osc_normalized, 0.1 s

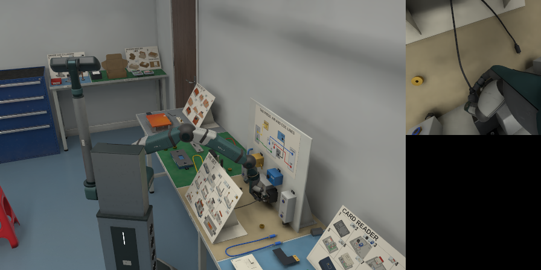R 54 -722 924, -38 -70 -61, 52 38 -76, 3, tips 18 34 106, 18 58 108, 6 46 63. Base. Camera -1503 -586 2063, 89 11 -44, 12 -99 0

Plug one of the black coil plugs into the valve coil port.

[0.004, -0.006, 0.003, 0.000, 0.000, 0.000, 1.00, 0.000, 0.000, 0.000, 0.000, 0.000, 0.000, 0.000, 0.000, 0.000, 0.000, 0.000, 0.000]
